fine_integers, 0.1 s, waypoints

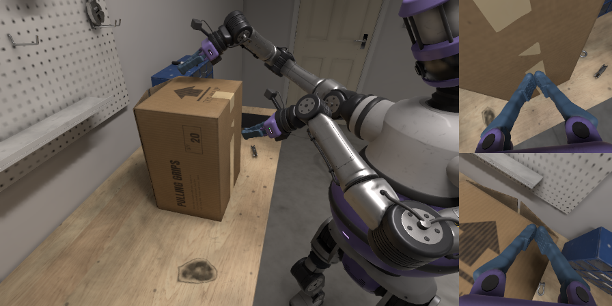R 473 -555 419, 77 -34 -55, -40 -92 1, 0. L 376 -319 270, 41 -73 -54, -87 -49 0, 0. Camera 749 216 649, -41 -71 -57, -86 50 0
47335,-55456,41873,25448,-5221,13775,0,37638,-31932,27008,20708,-12092,11321,0

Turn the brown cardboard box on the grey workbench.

48382,-56831,41229,25294,-6264,13165,0,37743,-32394,26867,20759,-12031,11327,49
